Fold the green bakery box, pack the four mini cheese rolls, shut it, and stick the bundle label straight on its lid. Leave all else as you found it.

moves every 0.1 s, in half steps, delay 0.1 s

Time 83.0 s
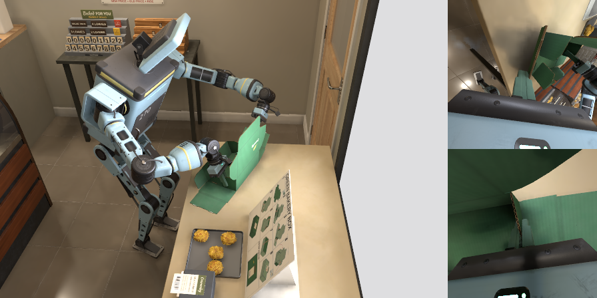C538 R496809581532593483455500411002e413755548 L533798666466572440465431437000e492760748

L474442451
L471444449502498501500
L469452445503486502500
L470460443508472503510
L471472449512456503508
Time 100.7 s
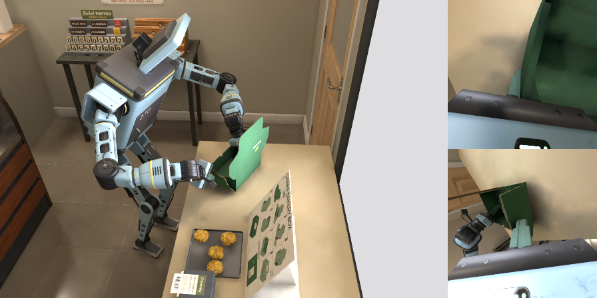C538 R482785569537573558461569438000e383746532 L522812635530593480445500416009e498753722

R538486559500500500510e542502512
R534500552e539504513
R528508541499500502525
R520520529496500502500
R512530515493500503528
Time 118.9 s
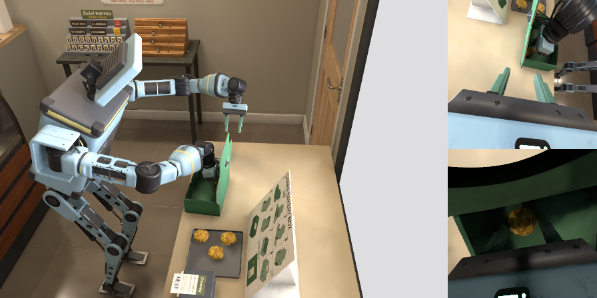C538 R485808580524597496483500402064e422743523 L505761619489577437402500518050e444736687

R481412459e495450445
R477444431500500500506e483468426
R473470389e464484395
R468482355e444490375
R464492336e429496373
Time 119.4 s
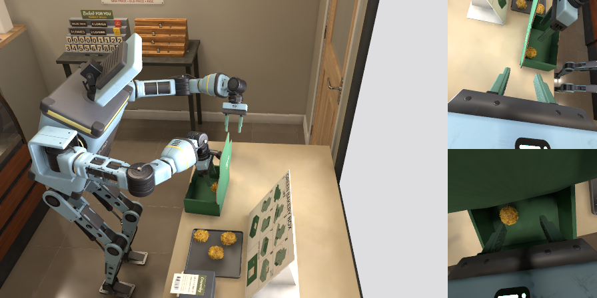C538 R480788564525597496482500402070e419732505 L505760619489577437402500518050e444736687

R467494331500494500500e416494379
R471502324500480500500e407498389
R479502326500466500500e403498406
R494504359498456499500e430498439
R516506404498450499500
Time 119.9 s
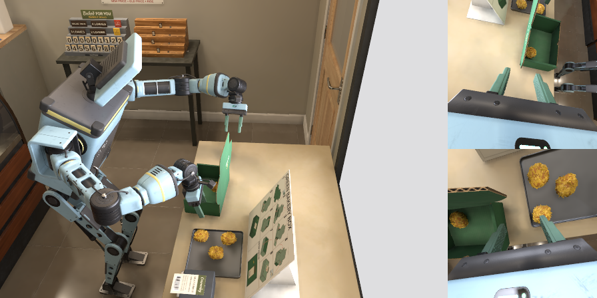C538 R472788517524597500496501400070e395731473 L505760619489577437402500518050e443736687

R545516450498440499500
R569522484498432499500
R578536500498438499500
R578542500499454497500
R567544499499472497500
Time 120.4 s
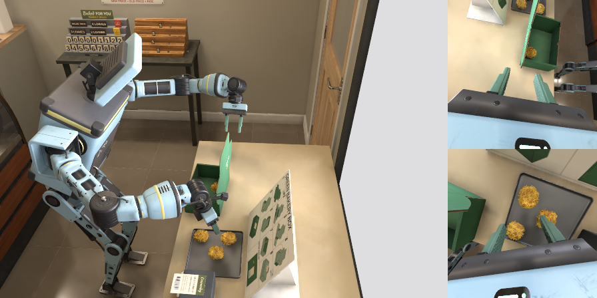C538 R485793504520597513549501413070e399735476 L505760619489577437402500518050e444736687

R551540501498486499500
R529524502498494499500
hold
hold
hold
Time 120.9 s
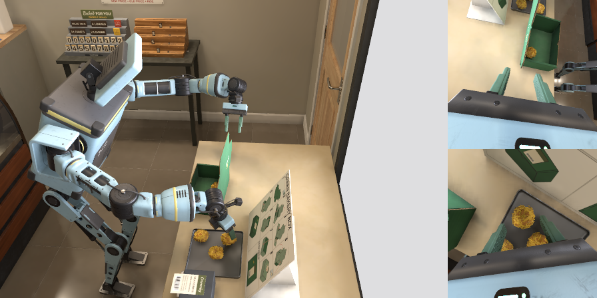C538 R496801504519597516561501421070e409739488 L505761619489577437402500518050e444736687

R502500501498518499496
R503502502500538500500e492492490
R502502501500556500500
R502502501500568500500
R502502501500572500500
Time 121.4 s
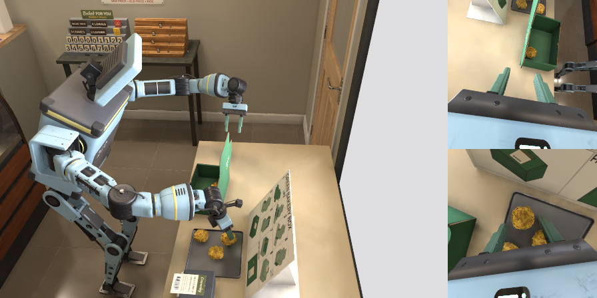C538 R496801504523597509539500408066e408738486 L505761619489577437402500518050e444736687

R502504501500572500500
R502506501501574498500e511494509
R502508501501574498500
R502508501502572501500
R500512500502572501500
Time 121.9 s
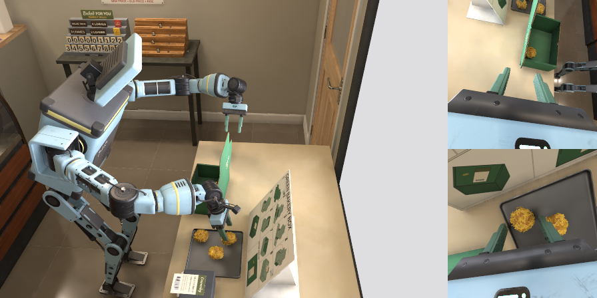C538 R497802504526596491471499404066e409737488 L505761619489577437402500518050e444736687

R500512500500574500500
R500514500500572500496
R499520502500556500500
R498530499500538500500e510508525
R497538498500518500500
